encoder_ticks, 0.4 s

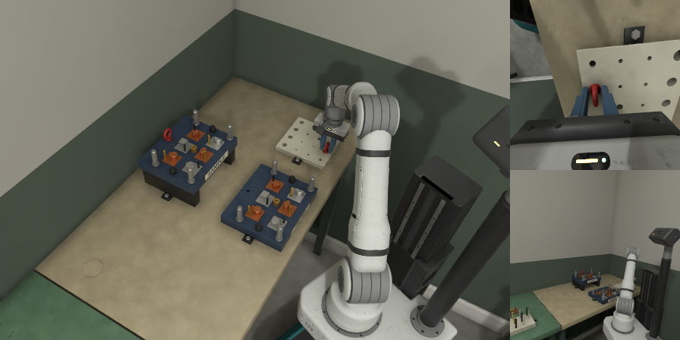R joints 126 31 97 0 52 -148, -264 -449 38, 0 -1 -100, 37 -93 1, 21. Torso joints 422. Base. Camera 651 253 1142, -44 -51 -74, -79 61 4
3481,2397,3150,2051,2642,364,21,422,0,0,2048

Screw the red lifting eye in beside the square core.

3481,2398,3150,2051,2642,361,1,422,0,0,2048
